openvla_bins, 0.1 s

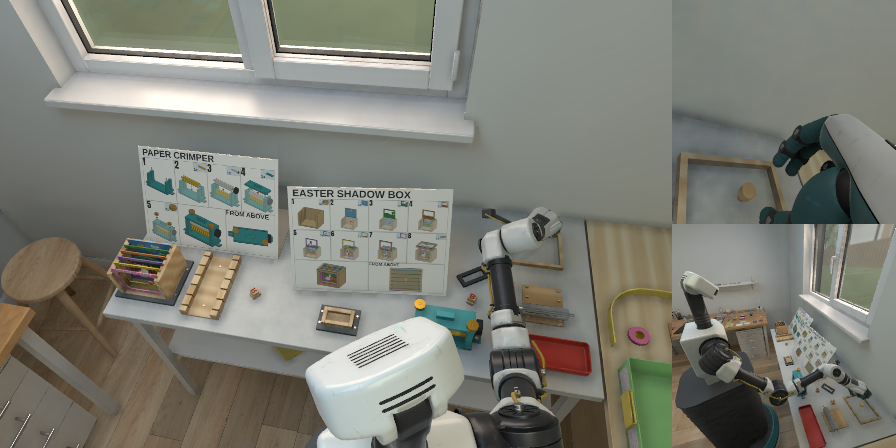R 529 25 1336, 26 43 86, 63 -75 18, 38, tips 15 20 125, 24 73 125, 6 73 125, -10 40 66, -21 39 60. Base. Camera 1202, -7 -63 -78

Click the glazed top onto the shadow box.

132 131 138 128 128 128 100 128 128 128 128 128 128 128 128 128 128 128 128 128 128 128 128 128 128
